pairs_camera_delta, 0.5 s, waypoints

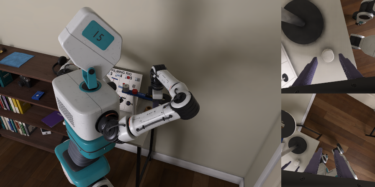R 77 98 1248, -4 79 61, -1 61 -79, 39. L -199 165 1616, -4 79 61, -46 53 -71, 70. Base. Camera 1929, 4 -79 -61

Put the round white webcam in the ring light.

R: position x=+0 y=+0 z=+0 rotation rx=-0.1 ry=+0.0 rz=+0.1 | L: position x=-1 y=+34 z=+29 rotation rx=+0.0 ry=+0.0 rz=-0.1 | base forward=+0 left=+0 turn_left=+0.0
